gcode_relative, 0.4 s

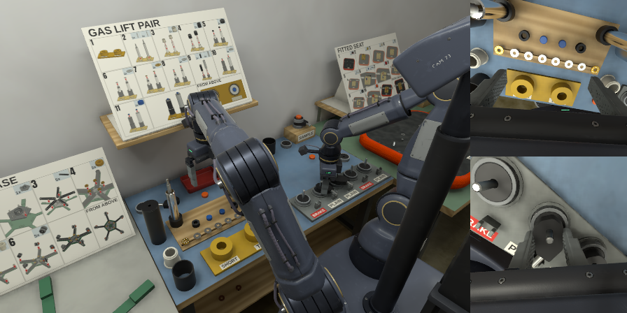R 315 -204 801, 0 0 -100, 62 -79 0, 35. L 474 161 963, 0 0 -100, 0 -100 0, 110. Base. Camera -136 539 1507, 65 -51 -56, -63 -77 -4

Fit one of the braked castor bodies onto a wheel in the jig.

T1 G91 G1 X-0.3 Y-0.1 Z6.2 A0.0 B0.0 C0.0 S48.2
